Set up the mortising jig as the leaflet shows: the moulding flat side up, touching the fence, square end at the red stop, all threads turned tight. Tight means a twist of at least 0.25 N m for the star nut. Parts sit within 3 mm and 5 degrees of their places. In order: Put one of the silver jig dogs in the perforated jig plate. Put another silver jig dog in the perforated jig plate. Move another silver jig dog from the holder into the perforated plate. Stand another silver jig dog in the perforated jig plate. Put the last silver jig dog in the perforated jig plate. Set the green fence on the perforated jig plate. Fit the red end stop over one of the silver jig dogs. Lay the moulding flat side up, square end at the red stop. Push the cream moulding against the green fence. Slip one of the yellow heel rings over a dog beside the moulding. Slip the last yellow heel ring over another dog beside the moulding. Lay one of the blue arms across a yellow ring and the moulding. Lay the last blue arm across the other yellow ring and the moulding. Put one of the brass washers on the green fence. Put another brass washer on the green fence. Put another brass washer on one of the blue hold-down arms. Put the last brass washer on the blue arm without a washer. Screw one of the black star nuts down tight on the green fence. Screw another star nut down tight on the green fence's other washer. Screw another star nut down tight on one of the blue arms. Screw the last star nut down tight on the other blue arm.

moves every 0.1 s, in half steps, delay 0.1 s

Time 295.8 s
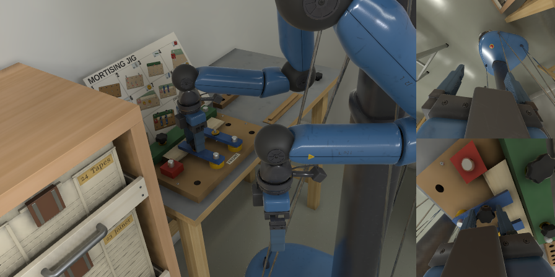C536 R471684495500600500438500578046e550636504 L519672396500600500506500600094e599609392

R500498500500420500500
R500498500502456499500
R500500500500482500500
hold
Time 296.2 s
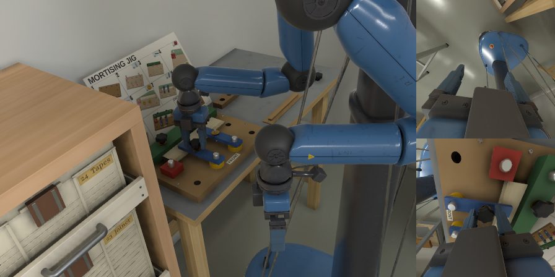C536 R472684495500600500404500529037e550636504 L519672396500600500506500600094e599609392

R498500501500500500500
hold
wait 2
R498500501500540500500
R498500501500582500500
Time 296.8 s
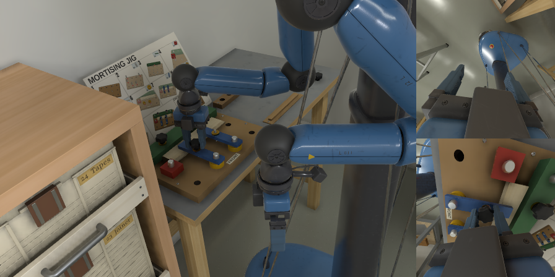C536 R472684495500600500404500527036e550636504 L519672396500600500506500600094e599609392

R498500501500596500500
R500500500500598500500
R500500500500598500500
R500500500500596500500
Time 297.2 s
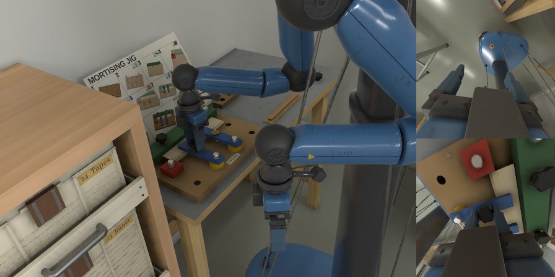C536 R471684495500600500440500580036e550636504 L519672396500600500506500600094e599609392

R500500500502596499500
R500500500502598499500
R500500500500596500500
R500500500500596500500
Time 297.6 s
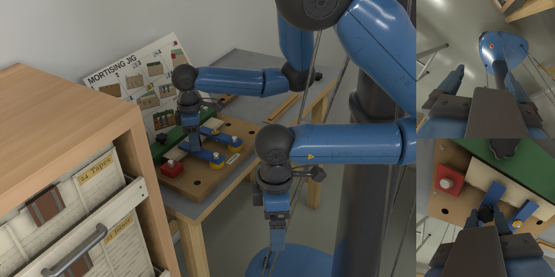C536 R471684495500600500510500600036e550636504 L519672396500600500506500600094e599609392

R499500498500596500500
R499500498500596500500
R499500498500598500500
R499500498500594500500
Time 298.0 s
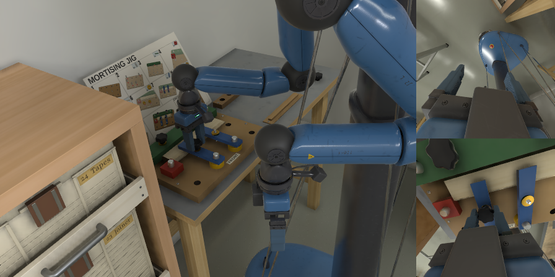C536 R471684495500600500573500568036e550636504 L519672396500600500506500600094e599609392

R499500498500570500500
R499500498500546500500
R500500500500496500500
hold
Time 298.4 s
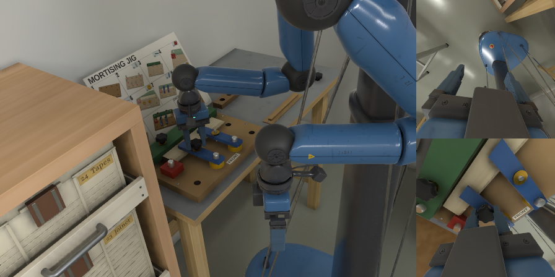C536 R472684495500600500597500522036e550636504 L519672396500600500506500600094e599609392

hold
hold
hold
R500500500500514500500
R500500500500530500500
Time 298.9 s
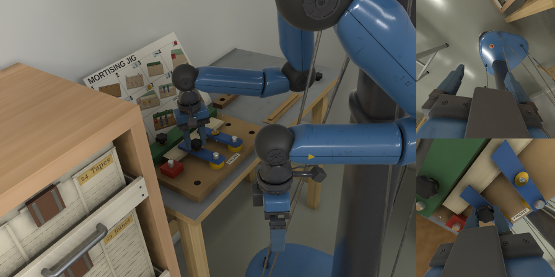C536 R472684495500600500596500529035e550636504 L519672396500600500506500600094e599609392

R500500500500536500500
R500500500500532500500
R500500500500528500500
R500500500500526500500
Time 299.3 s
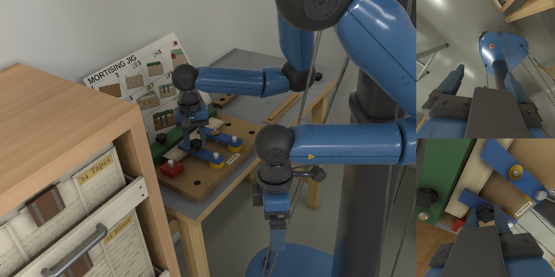C536 R472684495500600500600500509036e550636504 L519672396500600500506500600094e599609392

R500500500500520500500
R500500500500514500500
R500500500500510500500
hold
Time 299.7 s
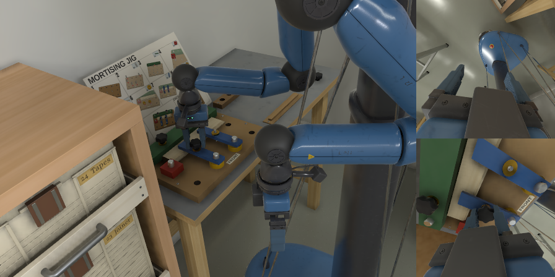C536 R472684495500600500600500497036e550636504 L519672396500600500506500600094e599609392

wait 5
R501502502500504500512
hold
hold
hold
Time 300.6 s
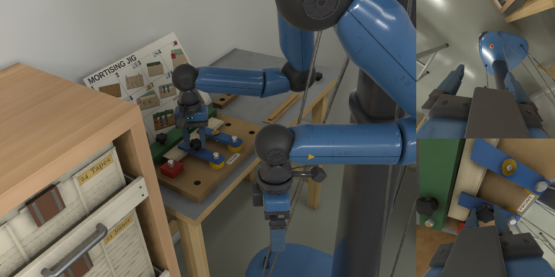C536 R472684495500600500600500495036e550636504 L519672396500600500506500600094e599609392

hold
R498500501
R500488500
R500468500
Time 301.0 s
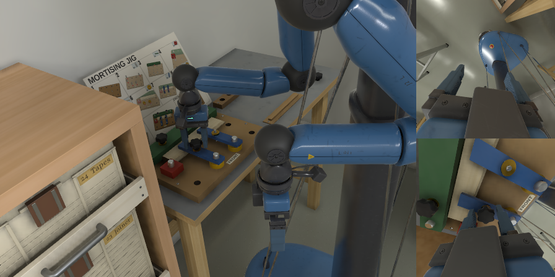C536 R472684495500600500600500494048e550636504 L519672396500600500506500600094e599609392

R501458502500500500504
R502464505500498500500
R512474521500494500500
R522484543500490500500
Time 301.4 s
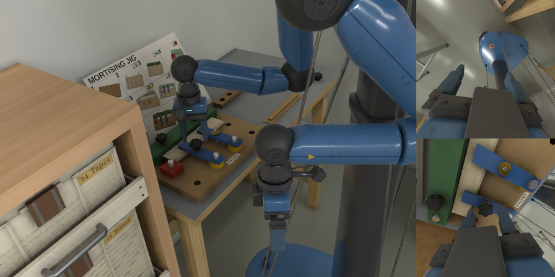C536 R472677495500600500600500495052e549636504 L519672396500600500506500600094e599609392

R533492562500486500500
R544498577502484499500
R544502577502482499500
R538506569502484499500
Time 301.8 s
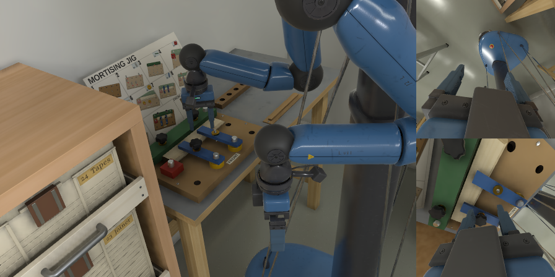C536 R479675508500600500600500504052e556635502 L519672396500600500506500600094e599609392

R528508551502488499500
R513506529500492500500
R506504513
R502502504
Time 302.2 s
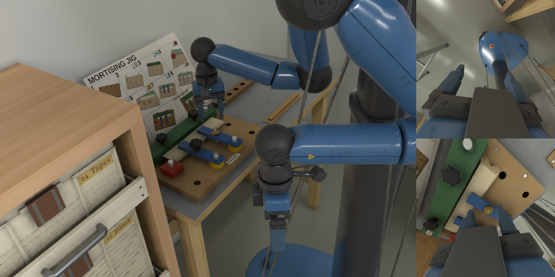C536 R485676519500600499599500514052e559634497 L519672396500600500506500600094e599609392

R500502500502500499500
R500500500
hold
B497500495
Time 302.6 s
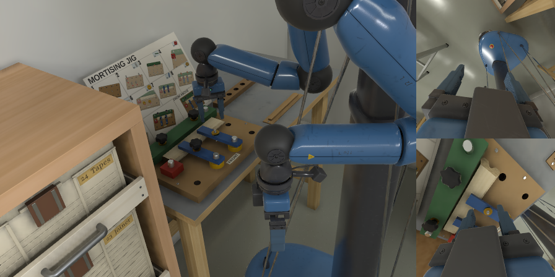C536 R485676520500600500599500514052e560634497 L519672396500600500506500600094e599609392

B490501483
B482501470
B480501468
B487501479
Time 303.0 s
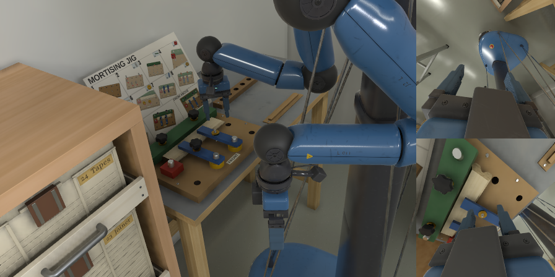C536 R491677523501600500600499509052e566634497 L520673398501600500510500599094e600609390

hold
hold
hold
hold
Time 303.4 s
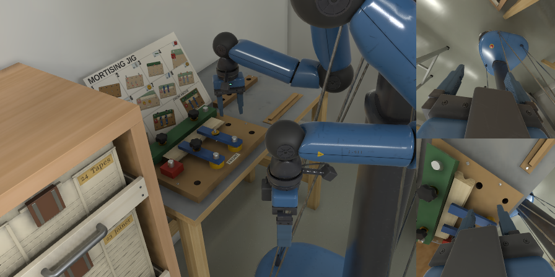C536 R500676524500600500600500506052e571634496 L523672398500600500514500599094e601609388

hold
hold
hold
hold
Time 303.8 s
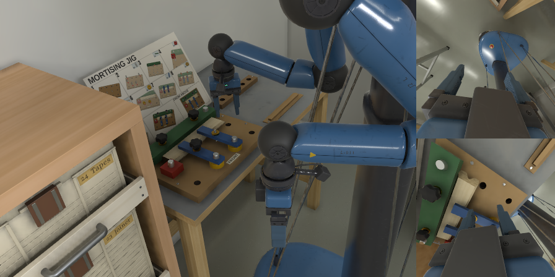C536 R498676525500600500600500506052e571634496 L522672399500600500514500599094e601609388

hold
hold
R499502507
R505504518500496500500
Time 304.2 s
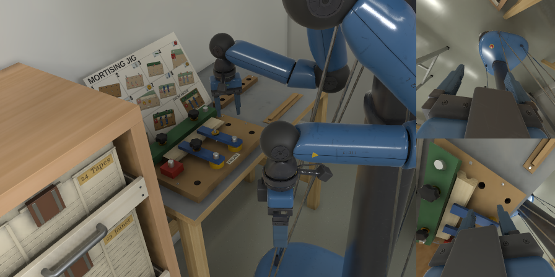C536 R498676524501600500600499506052e571634496 L522672399500600500514500599094e601609388

R511506544500492500500
R515508572500490500500
R521510598500488500500
R530512614500484500500
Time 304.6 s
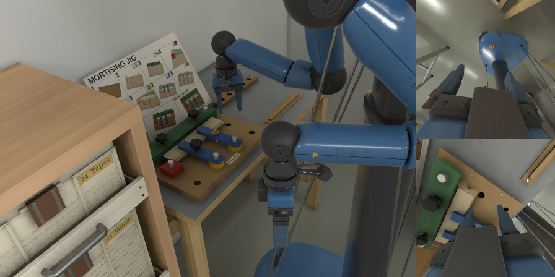C536 R500678534500600500599500511052e567635494 L522672398500600500514500599094e601609388

R544512620502484499500
R558512619502484499500
R568512613503484501500
R576512606503484501500
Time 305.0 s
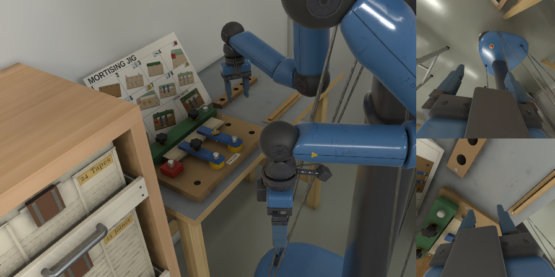C536 R509680559500600499598500522052e557636497 L522672399500600500514500599094e601609388

R585512599502484499500
R593512592501486497500
R600512584501486497500
R606512578502484499500
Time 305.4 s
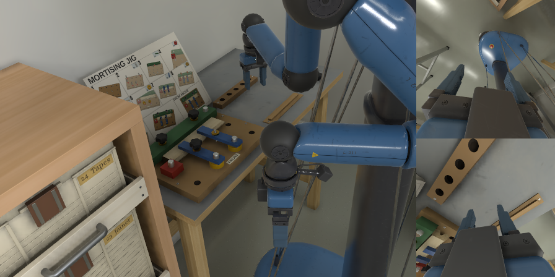C536 R528683581500600499594501533052e551637506 L522672399500600500514500599094e601609388

R611514571502484499500
R614514564502484499500
R617512558502484499500
R619510552501484497500
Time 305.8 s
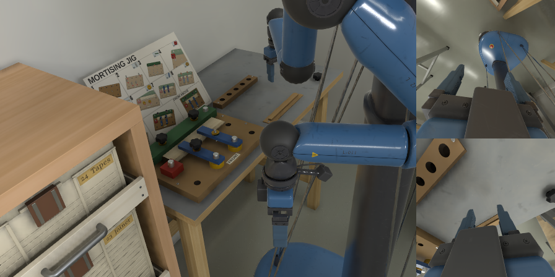C536 R551686596499600499590501544052e552636517 L522672399500600500514500599094e601609388

R620510550501484497500
R618510546502486499500
R604510538502486499500
R585508528501488497500
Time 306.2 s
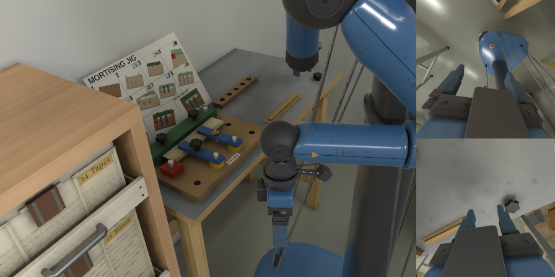C536 R577689607499600500584501554052e558633530 L522672399500600500514500599094e601609388

R554506518501492497500
R525504509502494499500
R508502502
R501500502
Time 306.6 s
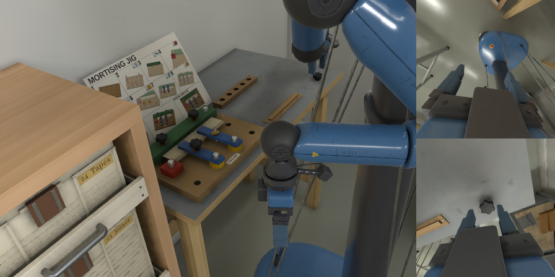C536 R590691611500600500580500560052e563630536 L522672399500600500514500599094e601609388

hold
R500500500
R500502500
R502510499
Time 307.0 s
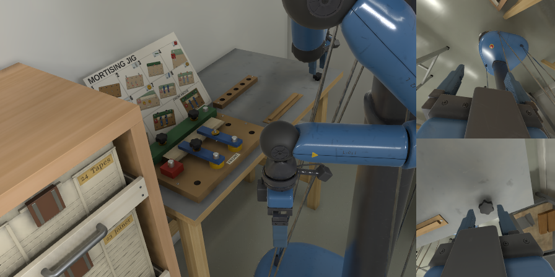C536 R590691612500600501580500560052e563630536 L522672399500600500514500599094e601609388

R502520499
R502526499
R501526502499500498500
R501522502
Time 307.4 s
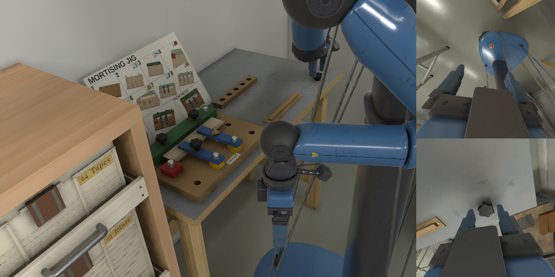C536 R590695611500600500580500560052e564630536 L522672399500600500514500599094e601609388

R500518500
hold
hold
R500498500500500500475
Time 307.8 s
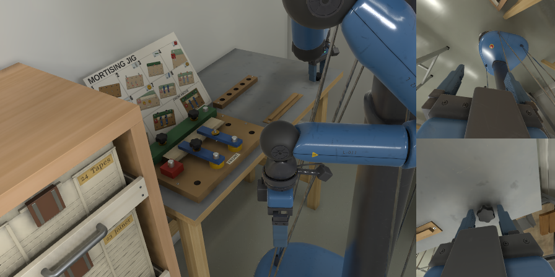C536 R591699612501600500580499560052e564629537 L522672399500600500514500599094e601609388

R500500500
R500502500
hold
hold
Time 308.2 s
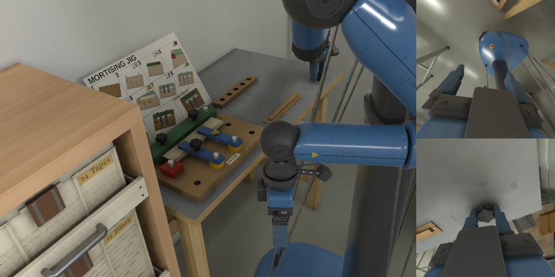C536 R591699612501600500580499560037e564629537 L522672399500600500514500599094e601609388

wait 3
R500492500
R499482498
R494474497500494500500
R483472491500484500500
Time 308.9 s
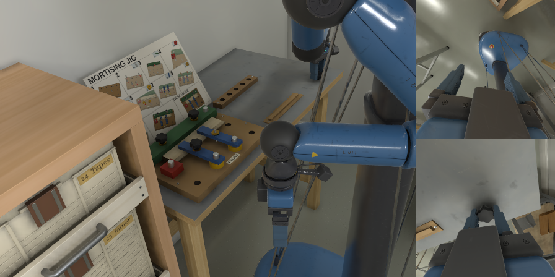C536 R590697611501600500580499560036e563630536 L522672399500600500514500599094e601609388

R461470476498462501500
R437468462498438501500
R413468451500424500500
R396468441500418500500
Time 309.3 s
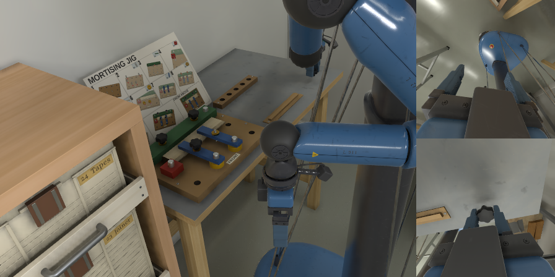C536 R582690607501600500560500580036e559632530 L522672399500600500514500599094e601609388

R389472436498414501500
R387476437498414501500
R385478438498414501500
R387480437498412501500
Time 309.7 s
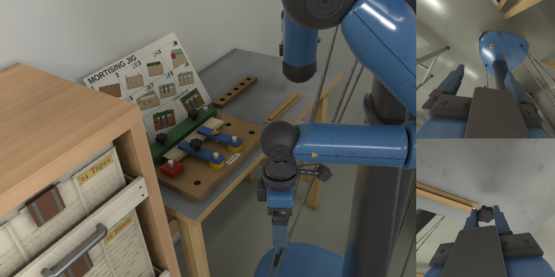C536 R559684594501600500500500600036e553636514 L522672398500600500514500599094e601609388

R388484435497412504500
R388486432497414504500
R391486428498414501500
R393488425498414501500
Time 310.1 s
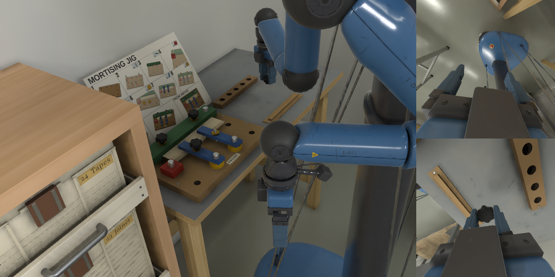C536 R534680579501600500439501579036e552637503 L522672399500600500514500599094e601609388

R396490421499414503500
R402490415499414503500
R409492407498414501500
R414494404498414501500
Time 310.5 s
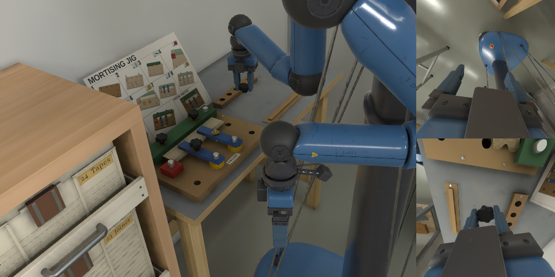C536 R512677562501600501403501525036e556636498 L522672399500600500514500599094e601609388

R422496397497412502500
R429498391497414502500
R440502385498414501500
R450504383498414501500
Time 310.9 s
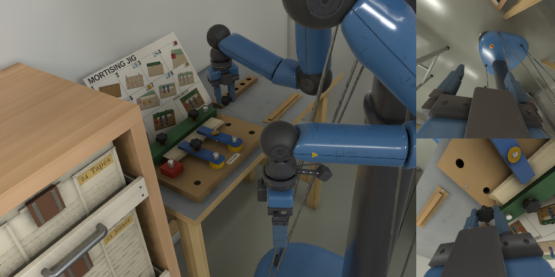C536 R495676540501600500408501461036e560636498 L522672399500600500514500599094e601609388

R465508396497420502500
R475512415497432502500
R486514446498454501500
R492514473498474501500
